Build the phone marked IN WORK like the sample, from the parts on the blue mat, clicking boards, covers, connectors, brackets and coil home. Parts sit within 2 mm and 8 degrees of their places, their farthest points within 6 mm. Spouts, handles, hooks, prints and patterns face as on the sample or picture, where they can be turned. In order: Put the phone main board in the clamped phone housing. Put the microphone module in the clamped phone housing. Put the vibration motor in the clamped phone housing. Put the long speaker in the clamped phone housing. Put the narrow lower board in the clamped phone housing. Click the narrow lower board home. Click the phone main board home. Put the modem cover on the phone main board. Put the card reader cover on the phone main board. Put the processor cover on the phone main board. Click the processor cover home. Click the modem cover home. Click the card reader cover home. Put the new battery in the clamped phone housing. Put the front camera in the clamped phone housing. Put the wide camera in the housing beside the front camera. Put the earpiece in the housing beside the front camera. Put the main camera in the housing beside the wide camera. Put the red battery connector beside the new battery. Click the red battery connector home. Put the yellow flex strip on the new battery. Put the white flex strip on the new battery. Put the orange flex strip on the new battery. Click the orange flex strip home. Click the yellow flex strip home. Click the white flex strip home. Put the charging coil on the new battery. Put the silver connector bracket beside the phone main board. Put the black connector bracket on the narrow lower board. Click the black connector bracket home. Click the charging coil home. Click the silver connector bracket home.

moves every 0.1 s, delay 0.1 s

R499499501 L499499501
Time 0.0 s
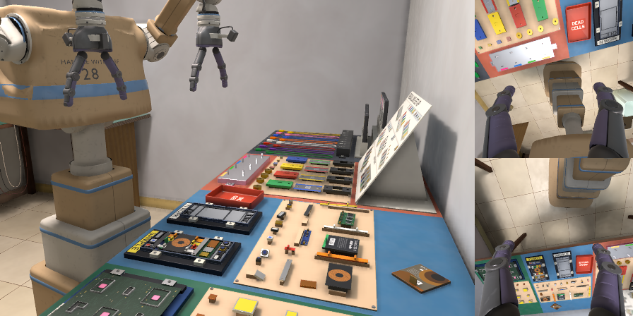C515 R422522465500600500550500586126t500426646i500574647e380441431 L481519514500600500450500414126t500575646i500426647e468441568

B501499503
B503498510
B507496520
B511493530
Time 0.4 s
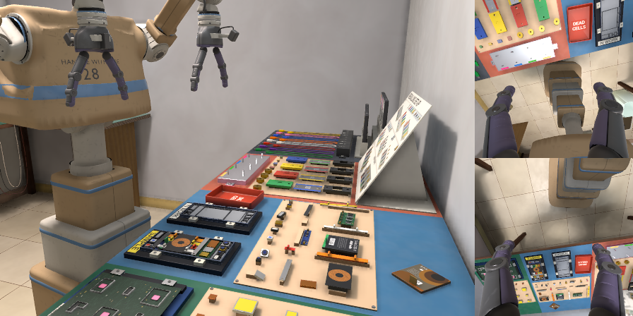C515 R425522465500600500548500588126t500426646i500574647e384441430 L482519515500600500452500412126t500575646i500426647e468441569

B514491539
B517489547
B520487557
B522486562
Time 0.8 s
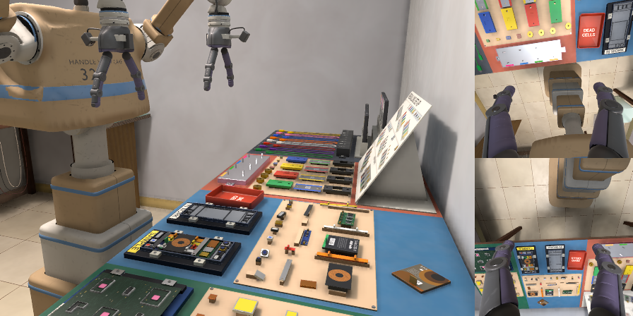C515 R439523464500600500535500594126t500426646i500574647e403441424 L489519521500600500465500406126t500575646i500426647e467441573

B525485570
B527484573
L499499502 B528483578
B529483580
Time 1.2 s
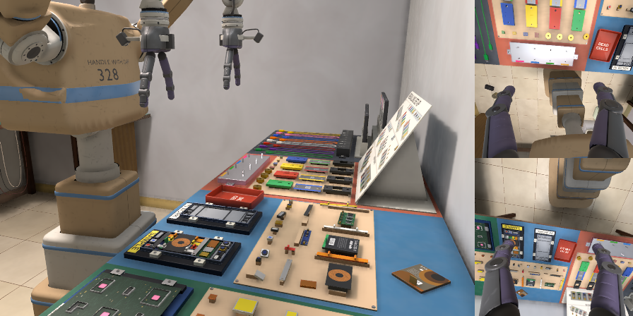C515 R462523467500600500514500599126t500426646i500574647e436441420 L498519534500600500486500401126t500575646i500426647e465441580

B529483581
B529483580
R498498502 B529483581
B529483579
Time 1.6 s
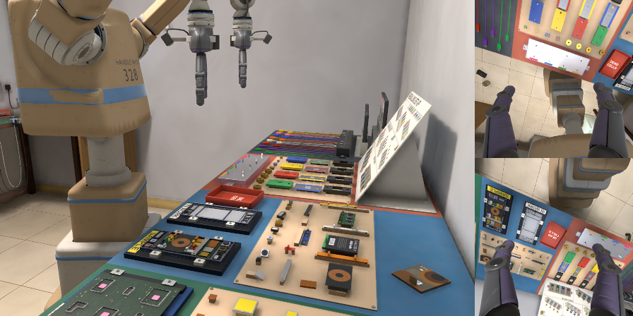C515 R485522476500600500490500599126t500426646i500574647e471441424 L504519550500600500510500401126t500575646i500426647e461441586

B527484574
B525485568
B522486563
B520488556
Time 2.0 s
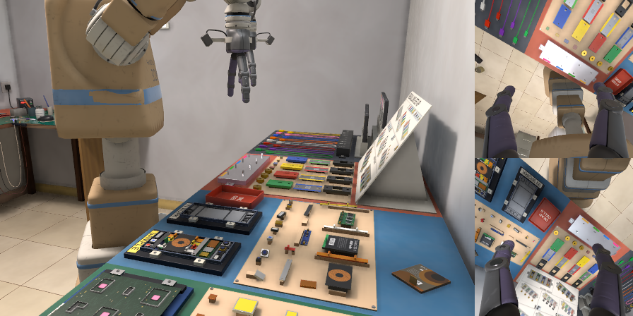C515 R503522488500600500469500595126t500426646i500574647e500441434 L506519564500600500531500405126t500575646i500426647e457441591

B517490547
B513491538
B510493529
B506496518
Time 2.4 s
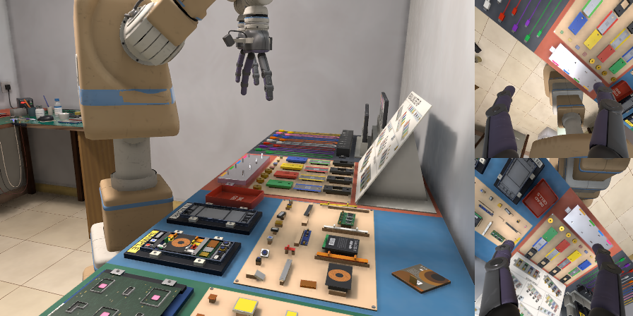C515 R512522496500600500458500591126t500426646i500574647e515441442 L506519572500600500542500409126t500575646i500426647e454441593

B503498509
hold
hold
hold
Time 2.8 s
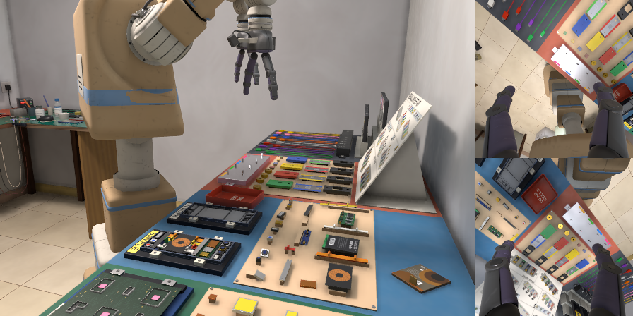C515 R513522497500600500457500590126t500426646i500574647e517441443 L506519573500600500543500410126t500575646i500426647e453441593

hold
R499497500 L499497500
R498492500e506501502 L498492500e501495499
R498486500e510498503 L498486500e501489500
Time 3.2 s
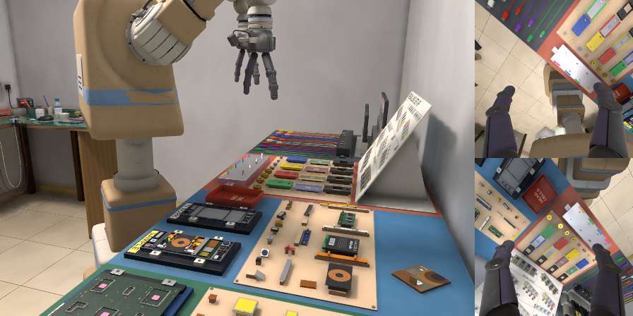C515 R513521497500600500457500590126t500426646i500574647e518441443 L506517573500600500543500410126t500575646i500426647e453440593

R498481500e510493504 L498481501e502484500
R499478500e507489503 L498478500e501481498
R499474500e505486503 L498474500e500479496
R498472500e504484503 L499472500e500478495
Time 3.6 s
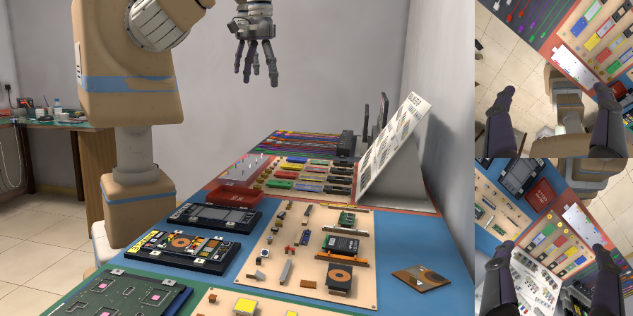C515 R513512497500600500457500590126t500426646i500574647e521436444 L506508573500600500543500410126t500575646i500426647e453432593

R498476500e504484503 L499476500e501480497
R499478501e504484503 L498478500e502480498
R499478501e503483503 L498479500e502481499
R498477500e501481502 L498478501e501480499
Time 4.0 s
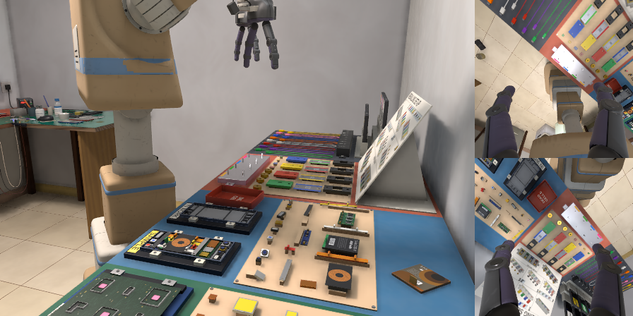C515 R513502497500600500457500590126t500426646i500574647e522429445 L506498573500600500543500410126t500575646i500426647e453422592

R498477500e500480501 L498477501e501480498
R498478500e500480501 L498478500e501481498
R498480500e500481501 L498480500e502482499
R498480500e500481501 L498480500e502482499
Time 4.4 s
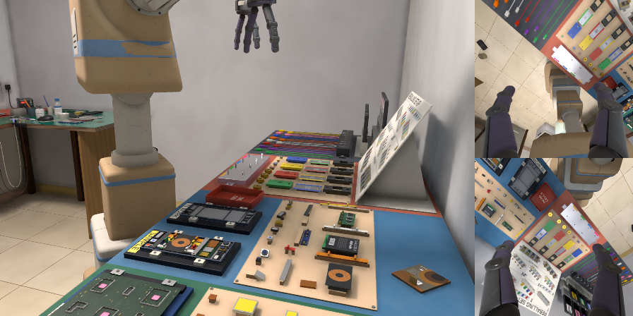C515 R513493497500600500457500590126t500426646i500574647e522420445 L506489573500600500543500410126t500575646i500426647e453414592

R498480500e501481501 L499480500e502482499
R498477500e500479501 L499478500e502480498
R499477500e500479501 L498477500e502480499
R499477500e500479501 L498477500e501480499
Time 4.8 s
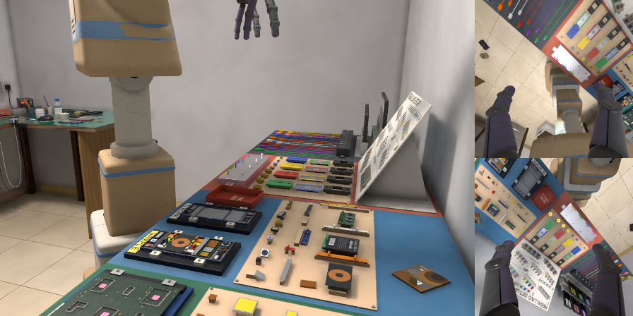C515 R513484497500600500457500590126t500426646i500574647e522411445 L506480573500600500543500410126t500575646i500426647e453405592

R498478500e501480501 L498479500e501481499
R498477500e500479501 L498478500e502480498
R498478500e501480501 L498478501e502481499
R498479500e501480502 L498478501e502481499
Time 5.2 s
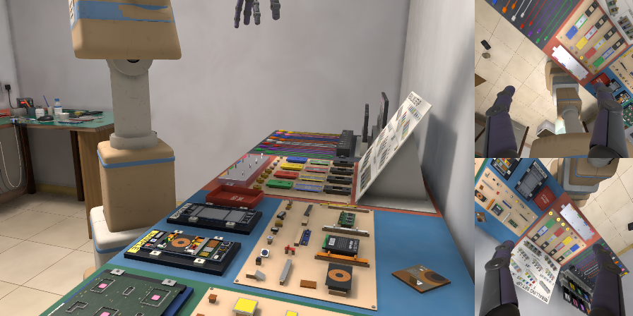C515 R513475497500600500457500590126t500426646i500574647e522402445 L506471573500600500543500410126t500575646i500426647e453396592

R498483500e502482502 L498482500e503483501
R498488500e503486502 L498488500e504487501
R499492501 L498493500
hold
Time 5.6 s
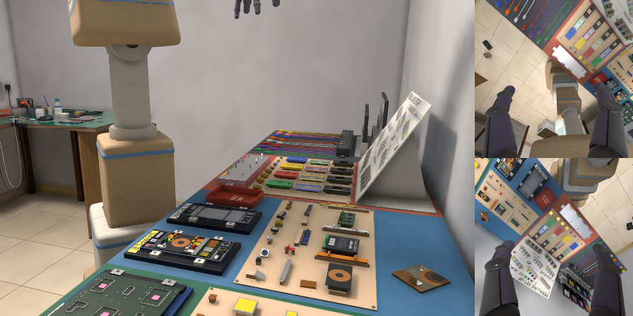C515 R513470497500600500457500590126t500426646i500574647e522396445 L506466573500600500543500410126t500575646i500426647e454390593

R498498500
hold
hold
hold
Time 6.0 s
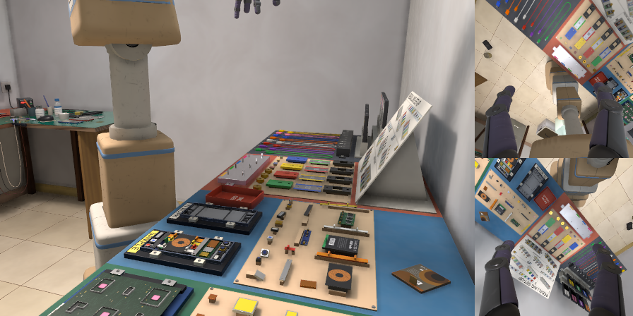C515 R513470497500600500457500590126t500426646i500574647e522396445 L506466573500600500543500410126t500575646i500426647e453390593

R499499501
R500502502502500501500
R503507505505501504500
R507512507507502506500e514523489
R511517507509503507500e517532485
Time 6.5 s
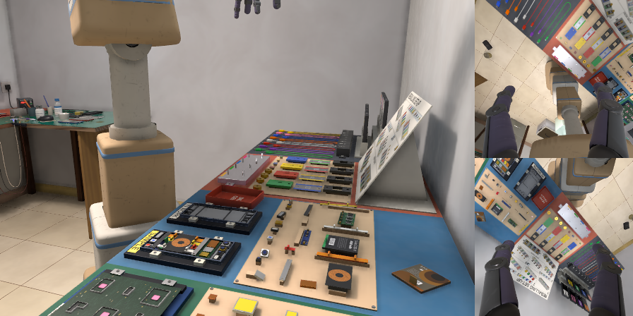C515 R514472499496600505458494590126t500426646i500574647e525401442 L506466573500600500543500410126t500575646i500426647e453390593

R516524506512505509500e517541479
R522531503513508509500e514547472
R527538497513512508500e509551468
R531545487511515506500e503553464
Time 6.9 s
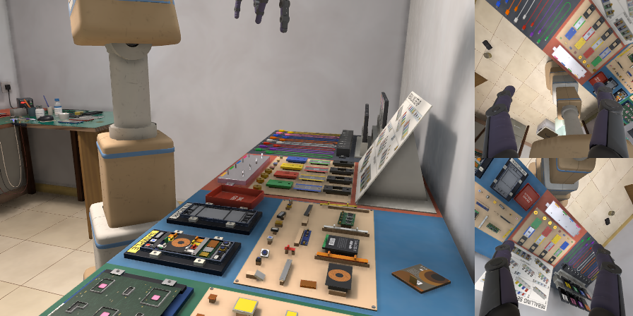C515 R523484502484596522468474591126t500426646i500574647e531420431 L506466573500600500543500410126t500575646i500426647e453390593

R534554474508518504500e495553461
R532560459503520502500e489547458
R529565444499521500500e481544457
R523566430494521498500e475536458
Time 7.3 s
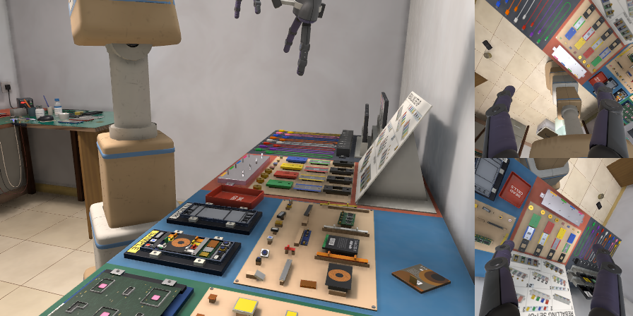C515 R538508489485593534496465593126t500426646i500574647e527441413 L506466573500600500543500410126t500575646i500426647e453390593

R515562419489519497500e472524461
R507556410486517497500e470517464
R499546409484514497500e471511469
R494535414483512497500
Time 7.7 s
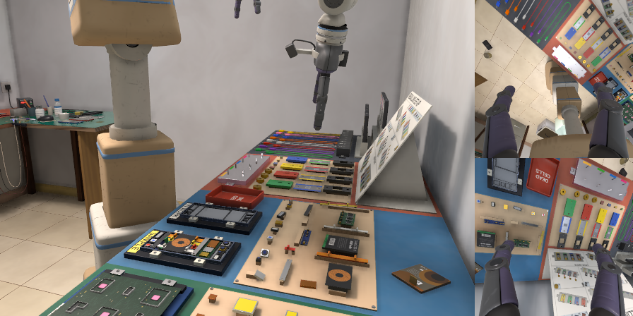C515 R544534453495597522520479596126t500426646i500574647e515449397 L506466573500600500543500410126t500575646i500426647e453390593

R491524425485509497500
R491515440487506498500
R492508461491504499500
R495503481495502500500
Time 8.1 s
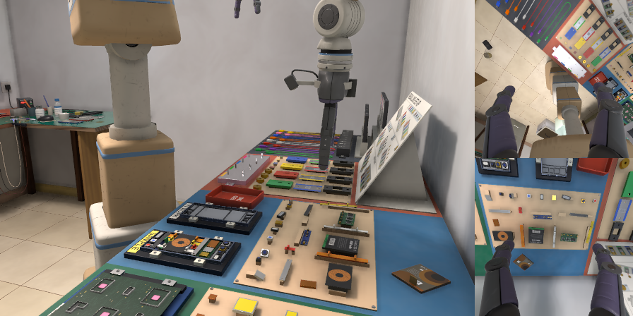C515 R542545424499600503530497595126t500426646i500574647e507447390 L506466573500600500543500410126t500575646i500426647e453390593

R498499494
hold
hold
hold
hold
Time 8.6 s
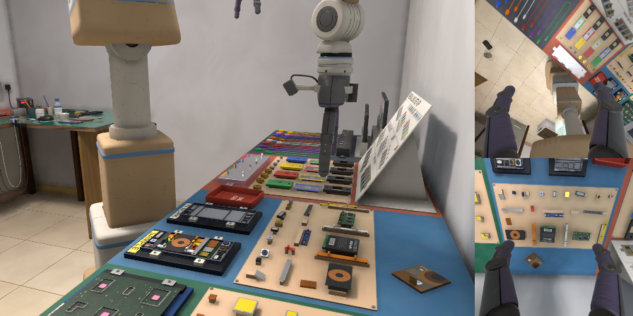C515 R542545420499600500531500595126t500426646i500574647e507447390 L506466573500600500543500410126t500575646i500426647e453390593

R498498501
R498497502
hold
R498497501
hold
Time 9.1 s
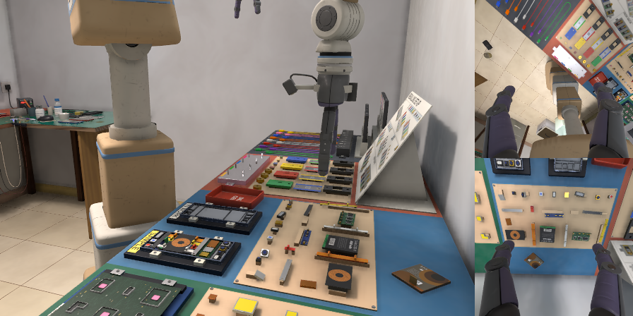C515 R541545421499600500531500595126t500426646i500574647e507447390 L506466573500600500543500410126t500575646i500426647e453390593

hold
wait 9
R500501502500496499500t500508500i500492500
R502505505500491499500t500512500i500488500
R504509507499486500500t500511500i500489500
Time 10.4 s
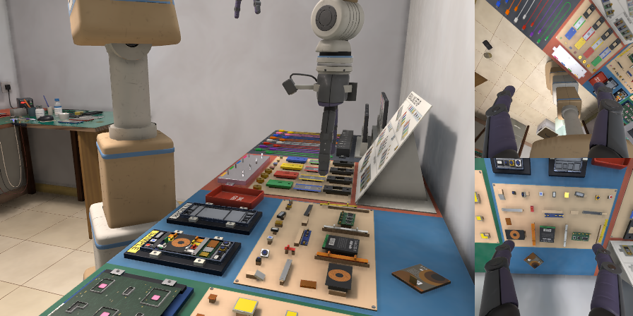C515 R542546421500600501527499596122t500430647i500569647e508448391 L506466573500600500543500410126t500575646i500426647e453390593

R506512509499481500500t500509499i500490499
R508516512500476499500t500506500i500489500
R510518514500473499500t500505500i500489500
R510520514500471500500t500506500i500488500
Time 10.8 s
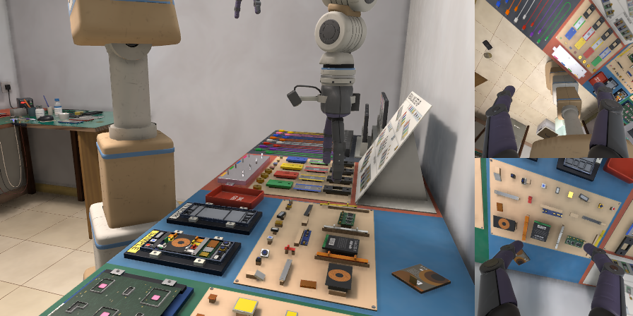C515 R545552426500600500497500600096t500442646i500555647e512453396 L506466573500600500543500410126t500575646i500426647e453390593

R511520515500470500500t500507500i500489497
R510519515500470499500t500508500i500489493
R510519515500470499500t500508500i500487486
R510519514500471499500t500508498i500488487
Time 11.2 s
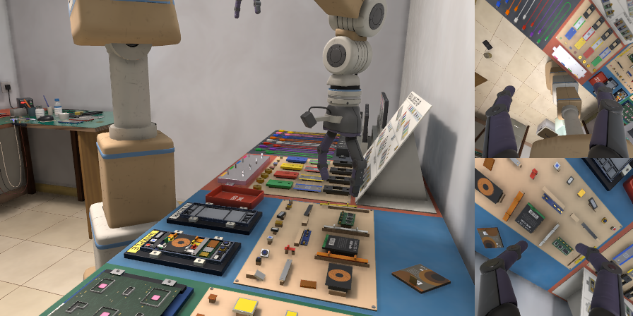C515 R550562432500600500455500589073t500451646i500540642e518459405 L506466573500600500543500410126t500575646i500426647e453390593

R510519514500471499500t500508495i500489491
R510519514500470499500t500508491i500497496
R510519514500471499500t500510488i500498499
R509517513500474499500t500511489i500497500
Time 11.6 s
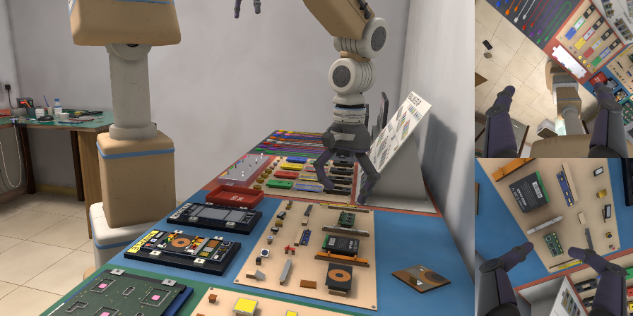C515 R555571438500600501421499562050t500462639i500529631e522465415 L506466573500600500543500410126t500575646i500426647e453390593

R507514510500479499500t500509493i500497500
R505512507500484499500t500506497
R502509505500490499500t500497504i500494498
R500505503500495499500t500494503i500499500
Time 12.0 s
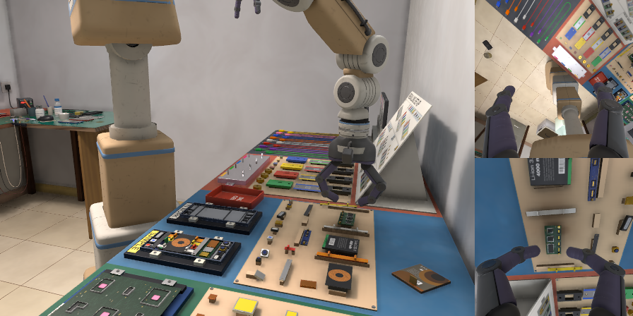C515 R559578442500600501407500537037t500472631i500526631e523469423 L506466573500600500543500410126t500575646i500426647e453390593

Rt500503498i500499499
Rt500512494i500493497
Rt500500499i500499500
Rt500500499i500503501
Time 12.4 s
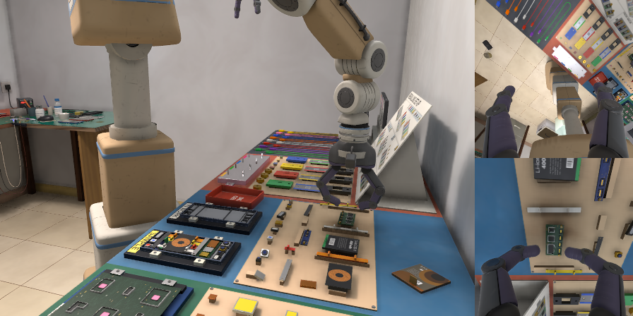C515 R559579442501600501406500535028t500476629i500521629e523469423 L506466573500600500543500410126t500575646i500426647e453390593

Rt500498501
R498502501
R498509500499500500500
R498514500
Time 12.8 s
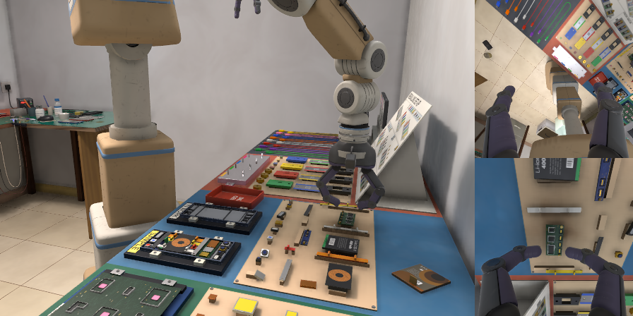C515 R559580442500600501406500535035t500474630i500525630e523471425 L506466573500600500543500410126t500575646i500426647e453390593

R498514501
R498509501500500500500
R499503500
R498499500
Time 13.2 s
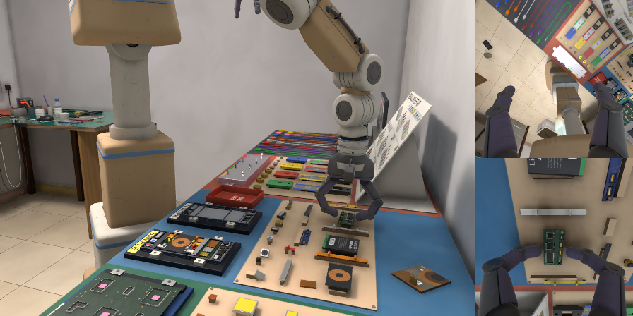C515 R559586442500600500406500535035t500474630i500526630e522475430 L506466573500600500543500410126t500575646i500426647e453390593

hold
hold
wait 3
R497498500
hold
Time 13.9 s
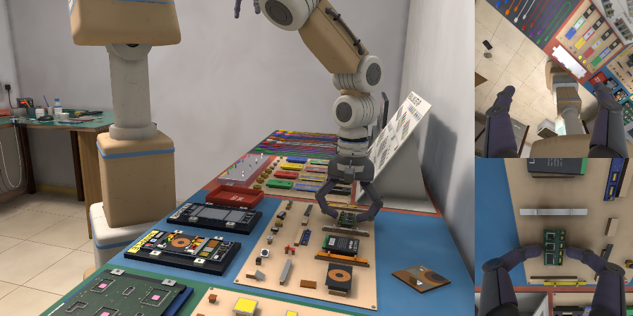C515 R559586442500600500406500535035t500474630i500526630e522475429 L506466573500600500543500410126t500575646i500426647e453390593

hold
hold
Rt500507499i500495500
hold
Rt500506500
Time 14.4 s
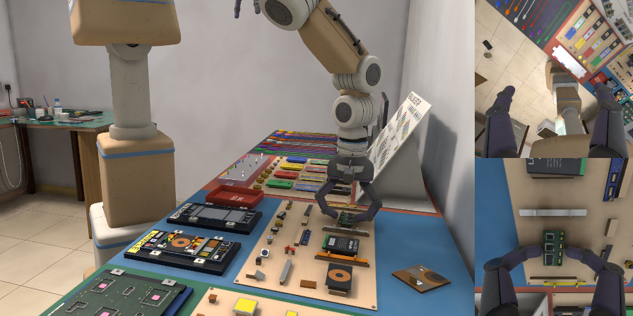C515 R558586442500600500406500535027t500479630i500522630e522475429 L506466573500600500543500410126t500575646i500426647e453390593

Ri500495500
Rt500498499i500497499
Rt500500498i500495497
Ri500496498
Rt500504499i500495499
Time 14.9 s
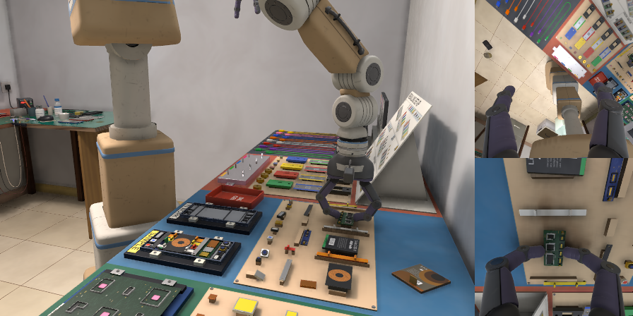C515 R558586442500600500406500535026t500478629i500520630e522475429 L506466573500600500543500410126t500575646i500426647e453390593

Rt500505499i500495499
Rt500505498i500494498
Rt500506498i500492497
R498494500
R498487500
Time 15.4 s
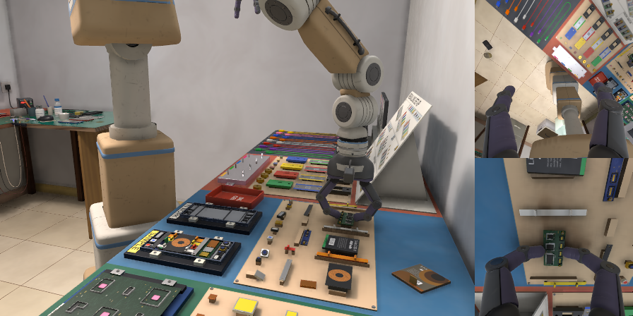C515 R558586442500600500406500535025t500479630i500521630e522474428 L506466573500600500543500410126t500575646i500426647e453390593

R492481501
R481478501
R466481501500499500500
R455489502
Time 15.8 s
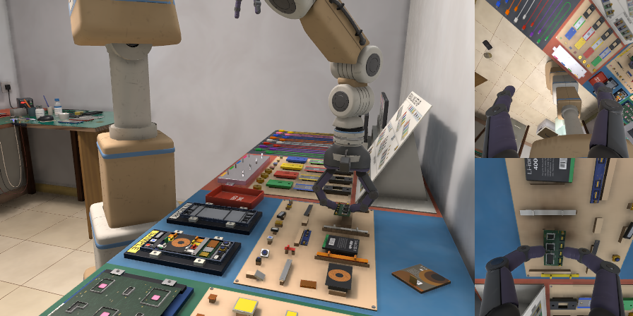C515 R553578442501600500406501535025t500479630i500521631e521468416 L506466573500600500543500410126t500575646i500426647e453390593

R448495502500499501500
R446498503
R446498503500499501500
R447499503500498500500
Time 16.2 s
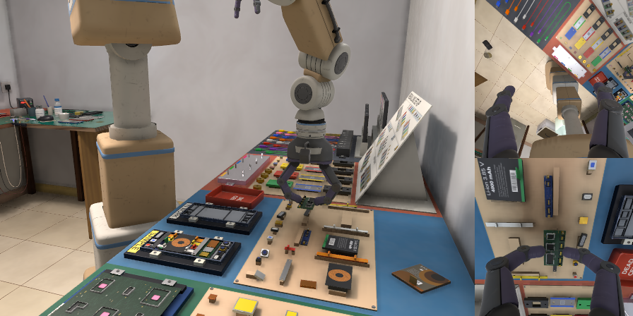C515 R532577442501600500406501533025t500479630i500521631e515467406 L506466573500600500543500410126t500575646i500426647e453390593

R447499503
R446499502501499501500e491502491
R449500502501499501500
R456503502
